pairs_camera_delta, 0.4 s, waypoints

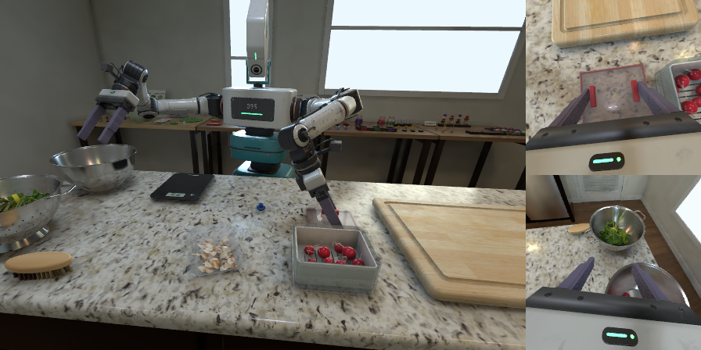R -511 -114 730, -32 89 -33, -90 -18 39, 89. L 201 121 675, 48 83 29, -8 37 -93, 112. Base. Camera 391, 2 -93 -38

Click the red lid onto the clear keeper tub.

R: position x=+0 y=+0 z=+0 | L: position x=+1 y=-19 z=-6 grip=-6 | base forward=+0 left=+0 turn_left=+0.0
